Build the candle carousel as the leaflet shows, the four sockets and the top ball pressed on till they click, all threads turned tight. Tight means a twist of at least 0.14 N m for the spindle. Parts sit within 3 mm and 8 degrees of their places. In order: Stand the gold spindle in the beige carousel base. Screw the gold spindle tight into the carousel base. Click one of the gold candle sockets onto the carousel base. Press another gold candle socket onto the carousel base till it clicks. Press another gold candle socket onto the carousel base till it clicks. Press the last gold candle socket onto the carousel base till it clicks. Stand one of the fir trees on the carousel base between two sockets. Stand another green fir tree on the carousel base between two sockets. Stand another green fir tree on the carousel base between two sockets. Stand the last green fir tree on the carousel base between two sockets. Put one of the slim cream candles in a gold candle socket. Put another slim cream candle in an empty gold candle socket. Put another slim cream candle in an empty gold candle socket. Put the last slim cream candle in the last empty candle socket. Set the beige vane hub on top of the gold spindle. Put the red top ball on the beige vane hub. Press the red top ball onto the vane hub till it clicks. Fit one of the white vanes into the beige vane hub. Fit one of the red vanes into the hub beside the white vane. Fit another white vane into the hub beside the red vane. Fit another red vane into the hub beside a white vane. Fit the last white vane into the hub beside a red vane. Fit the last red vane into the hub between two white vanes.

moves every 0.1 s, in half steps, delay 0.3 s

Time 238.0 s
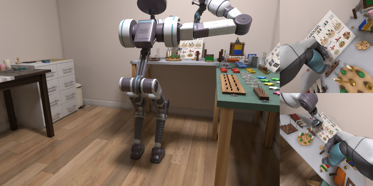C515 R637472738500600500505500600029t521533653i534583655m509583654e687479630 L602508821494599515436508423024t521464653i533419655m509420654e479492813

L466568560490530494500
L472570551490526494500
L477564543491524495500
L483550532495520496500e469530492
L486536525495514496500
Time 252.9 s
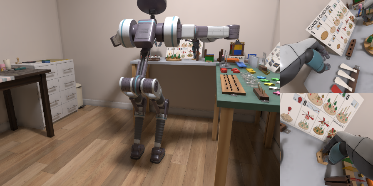C515 R654549803501600503551496586009t521541653i534571655m509571655e690491673 L557517866500600500412500452020t521462653i534422654m509422654e439503808

R502496501t502511497
R502490501i498494498
R500482500
R500476500
R500474500
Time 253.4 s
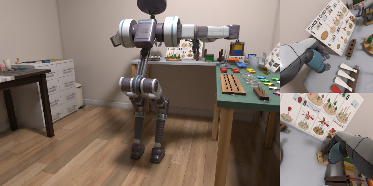C515 R654549802501600503551496586005t521545653i535569655m509572655e690491672 L557517866500600500412500452020t521462653i534422654m509422654e439503808

R500474500
R499478502
R499484502
R500492500
hold
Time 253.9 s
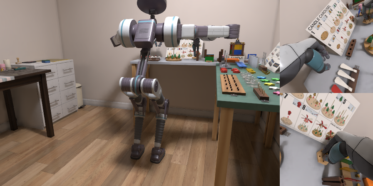C515 R654543802501600503551496586005t521545653i534569655m509572655e690489672 L557517866500600500412500452020t521462653i533422654m509422654e439503808

hold
hold
R491486501
R481470499t501510497m500494497
R470450499
R465438497500498500500e497472514
